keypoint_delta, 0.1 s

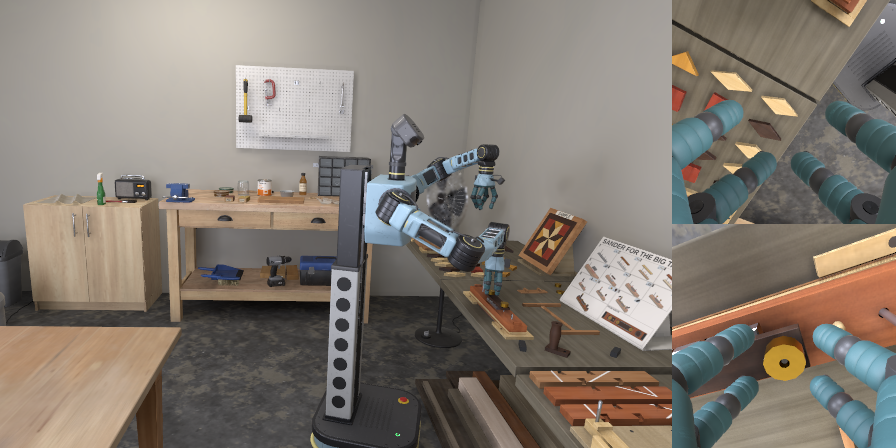R 605 583 1648, 0 100 0, 24 0 97, 34, tips 19 -25 131, 19 25 131, -19 25 131, -19 -25 131. L 627 313 1925, 0 100 -1, -84 0 -55, 48, tips 19 32 131, 19 -32 131, -19 -13 131, -19 12 131. Base. Camera 660, 1 21 98, 100 -4 0

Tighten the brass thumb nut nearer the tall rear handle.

R505500501517499493484499505t500500500i500501501m500500500r500499501 L500500500496500498504500503t500500500i500500500m500500500r500501499 B500500500
